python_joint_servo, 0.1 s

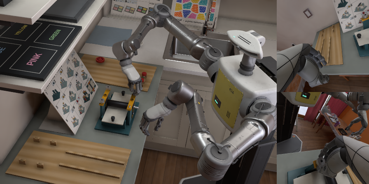R joints 95 86 -88 117 139 -65 -68, 496 -276 143, 0 -1 -100, -28 96 -1, 19, tips 16 33 134, 26 69 135, 6 66 133, -11 44 62. L joints 83 50 -63 140 62 -101 101, 527 57 183, 0 -1 -100, -100 3 0, 30, tips 15 -28 134, 25 -74 135, 7 -73 135, -11 -74 131. Torso joints 726. Base. Camera 1001 1096 1235, -29 -75 -60, -95 32 6
right.servo_j([1.651, 1.501, -1.528, 2.051, 2.435, -1.136, -1.179])
right.gripper.move(0.019)
right.move_thumb(0.016, 0.033, 0.134)
right.move_index(0.026, 0.069, 0.135)
right.move_middle(0.006, 0.066, 0.133)
right.move_ring(-0.011, 0.044, 0.062)
left.servo_j([1.442, 0.870, -1.103, 2.440, 1.080, -1.769, 1.763])
left.gripper.move(0.030)
left.move_thumb(0.015, -0.028, 0.134)
left.move_index(0.025, -0.074, 0.135)
left.move_middle(0.007, -0.073, 0.135)
left.move_ring(-0.011, -0.074, 0.131)
torso.move(0.726)
base.move(0.000, 0.000, 0.000)

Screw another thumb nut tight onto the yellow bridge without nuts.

right.servo_j([1.695, 1.637, -1.610, 2.247, 2.208, -0.827, -0.656])
right.gripper.move(0.004)
right.move_thumb(0.017, 0.053, 0.127)
right.move_index(0.024, 0.060, 0.132)
right.move_middle(0.006, 0.062, 0.132)
right.move_ring(-0.011, 0.045, 0.061)
left.servo_j([1.442, 0.871, -1.103, 2.440, 1.080, -1.769, 1.762])
left.gripper.move(0.029)
